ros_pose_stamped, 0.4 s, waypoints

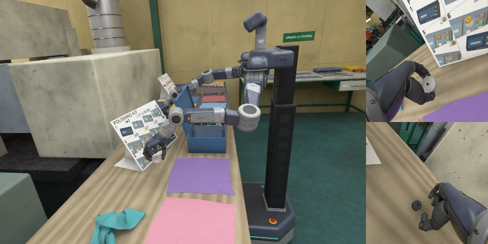R 728 -163 38, 2 1 -100, 97 25 2, 28, tips 16 17 107, 16 76 107, 7 44 74, -10 41 66, -21 39 59. L 564 514 107, 1 1 -100, -100 -9 -1, 41, tips 15 -17 124, 24 -73 125, 6 -73 125, -10 -42 56, -22 -42 51. Base. Camera 256 1344 603, 18 -92 -35, -98 -17 -8
right_pose: {position: {x: 0.7283, y: -0.1632, z: 0.0377}, orientation: {x: 0.612, y: 0.791, z: 0.007, w: 0.004}}
right_gripper: {position: 0.0276}
right_thumb: {thumb_x: 0.0158, thumb_y: 0.0172, thumb_z: 0.1073}
right_index: {index_x: 0.0163, index_y: 0.0758, index_z: 0.1074}
right_middle: {middle_x: 0.0066, middle_y: 0.0437, middle_z: 0.0741}
right_ring: {ring_x: -0.0102, ring_y: 0.0405, ring_z: 0.0659}
right_little: {little_x: -0.0210, little_y: 0.0387, little_z: 0.0592}
left_pose: {position: {x: 0.5639, y: 0.5142, z: 0.1073}, orientation: {x: -0.740, y: 0.673, z: 0.000, w: 0.005}}
left_gripper: {position: 0.0408}
left_thumb: {thumb_x: 0.0151, thumb_y: -0.0174, thumb_z: 0.1244}
left_index: {index_x: 0.0238, index_y: -0.0732, index_z: 0.1254}
left_middle: {middle_x: 0.0062, middle_y: -0.0733, middle_z: 0.1252}
left_ring: {ring_x: -0.0101, ring_y: -0.0425, ring_z: 0.0561}
left_little: {little_x: -0.0220, little_y: -0.0417, little_z: 0.0507}
base: {forward: 0.0000, left: 0.0000, turn_left: 0.000}

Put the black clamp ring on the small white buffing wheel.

right_pose: {position: {x: 0.7284, y: -0.1617, z: 0.0367}, orientation: {x: 0.612, y: 0.790, z: 0.007, w: 0.004}}
right_gripper: {position: 0.0268}
right_thumb: {thumb_x: 0.0158, thumb_y: 0.0177, thumb_z: 0.1061}
right_index: {index_x: 0.0162, index_y: 0.0752, index_z: 0.1077}
right_middle: {middle_x: 0.0056, middle_y: 0.0437, middle_z: 0.0745}
right_ring: {ring_x: -0.0102, ring_y: 0.0395, ring_z: 0.0659}
right_little: {little_x: -0.0211, little_y: 0.0392, little_z: 0.0596}
left_pose: {position: {x: 0.5146, y: 0.4920, z: 0.1317}, orientation: {x: -0.646, y: 0.763, z: -0.002, w: 0.000}}
left_gripper: {position: 0.0261}
left_thumb: {thumb_x: 0.0154, thumb_y: -0.0324, thumb_z: 0.1223}
left_index: {index_x: 0.0230, index_y: -0.0654, index_z: 0.1235}
left_middle: {middle_x: 0.0062, middle_y: -0.0665, middle_z: 0.1234}
left_ring: {ring_x: -0.0107, ring_y: -0.0431, ring_z: 0.0561}
left_little: {little_x: -0.0216, little_y: -0.0418, little_z: 0.0506}
base: {forward: 0.0002, left: 0.0000, turn_left: 0.000}
